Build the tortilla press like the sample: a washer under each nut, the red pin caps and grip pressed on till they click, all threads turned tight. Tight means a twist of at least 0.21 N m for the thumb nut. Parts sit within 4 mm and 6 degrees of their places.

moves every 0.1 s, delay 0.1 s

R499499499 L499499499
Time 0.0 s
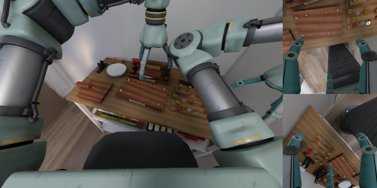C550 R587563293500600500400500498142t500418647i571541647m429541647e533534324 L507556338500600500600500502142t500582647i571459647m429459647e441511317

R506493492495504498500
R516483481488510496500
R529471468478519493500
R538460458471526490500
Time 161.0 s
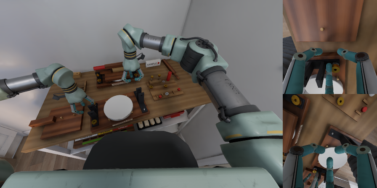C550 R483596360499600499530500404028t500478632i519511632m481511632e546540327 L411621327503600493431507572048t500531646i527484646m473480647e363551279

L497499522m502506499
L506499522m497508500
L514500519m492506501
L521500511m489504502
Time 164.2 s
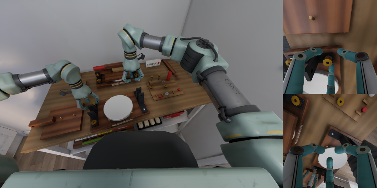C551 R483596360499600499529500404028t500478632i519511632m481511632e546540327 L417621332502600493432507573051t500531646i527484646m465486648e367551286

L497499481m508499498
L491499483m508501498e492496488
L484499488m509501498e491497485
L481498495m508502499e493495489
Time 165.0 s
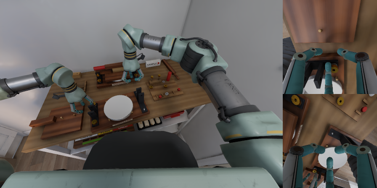C550 R483596360499600500530500404028t500478632i519511632m481511632e546541327 L410622328503600493432507573045t500531646i527484646m478481646e363551280

L507499522m498504500
L515499518m494502501
L520500509m490501502
L523500501m487500504
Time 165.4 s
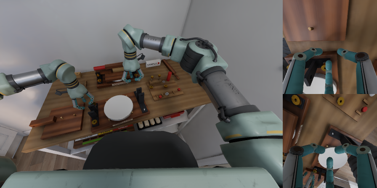C550 R483596360500600499530500404028t500478632i519511632m481511632e546541327 L411621335503600493432507573039t500531646i527484646m484488643e366550284

L521500492m486497504
L517500485m487493504
L512499480m490493503
L506499478m494493502
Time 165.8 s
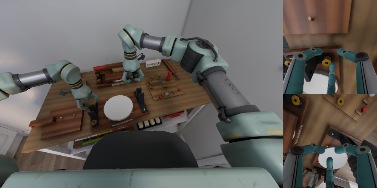C551 R483596360499600499530500404028t500478632i519511632m481511632e546541327 L417622333502600494431506572048t500531646i527484646m468491647e368551286

L499499478m499494501
L491499481m503497500
L485499488m506498499
L481499495m508498499
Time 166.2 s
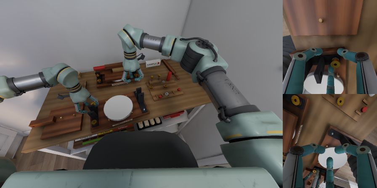C550 R483596360499600499530500404028t500478632i519511632m481511632e546541327 L416622327502600493432507573052t500531646i527484646m464483648e365551283

L481499504m509500498
L483498512m508503498
L490498518m506505498
L497498522m505505499
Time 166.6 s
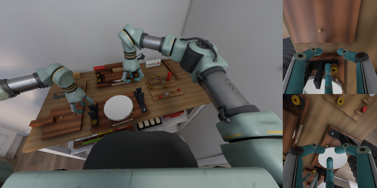C550 R483596360499600499530500404028t500478632i519511632m481511632e546541327 L410622328503600493432507573049t500531646i527484646m475477646e363551280

L507499522m500508500
L515499519m495507501
L521500510m490505502
L523500501m488500503
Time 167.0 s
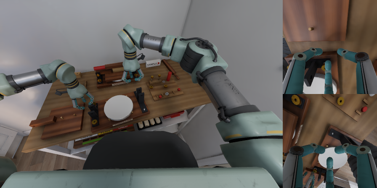C550 R483596360500600499530500404028t500478632i519511632m481511632e546541327 L411622335503600493432507573039t500531646i527484646m484487643e366551284

L521500492m486498504
L518500486m487493504
L512499486m489493504
Lm494490503
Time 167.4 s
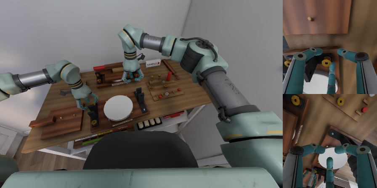C551 R483596360499600499530500404028t500478632i519511632m481511632e546541326 L416622333502600493431506572047t500531646i527484646m469492646e368552286

Lm500491501
Lm503494500
L502499499m506500499
Lm507502498
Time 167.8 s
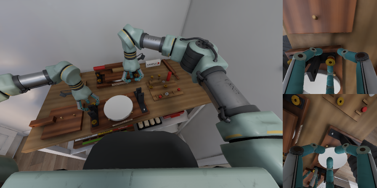C550 R483596360499600499530500404028t500478632i519511632m481511632e546541327 L417622332502600493431507572051t500531646i527484646m467482648e367552286

Lm507503498
Lm507503498
L501498495m507503498
L500499489m508503498
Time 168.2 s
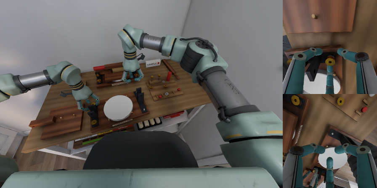C551 R483596360499600499530500404028t500478632i519511632m481511632e546541327 L418622332502600493432507573049t500531646i527484646m469483647e367552286

L497499484m508503498
L493499481m509503498
L487498484m510503498
L481499490
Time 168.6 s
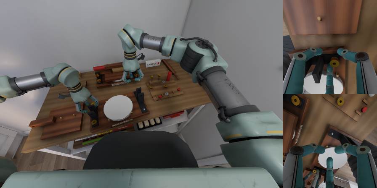C551 R483596360499600499529500404028t500478632i519511632m481511632e545541327 L417622328503600493432507573048t500531646i527484646m471482647e366552283

L479499499m506505498
L482499508m499501500
L487498515m497500500
L494498520m495500501
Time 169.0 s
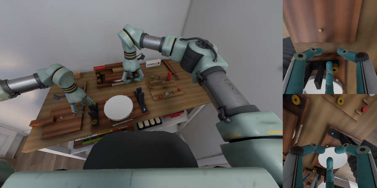C550 R483596360500600499530500404028t500478632i519511632m481511632e546541327 L411622328503600493432507573043t500531646i527484646m479485645e364552279

L502499522m493501501
L511499520m491500502
L518499514m489500503
L523500505m487499503e511499517
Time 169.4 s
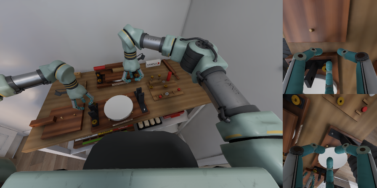C550 R483596360500600499530500404028t500478632i519511632m481511632e546541327 L410622334503600493432507573041t500531646i527484646m480487644e366552283

L523500495m487496504
L520499487m490494503
L514498486m494495502
L507498489m498497501
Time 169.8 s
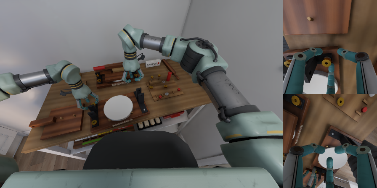C551 R483596360499600499529500404028t500478632i519511632m481511632e546541327 L416622333502600493432507573050t500531646i527484646m466486648e368551286

Lm504498499
Lm507500498
Lm507500498
Lm508501498
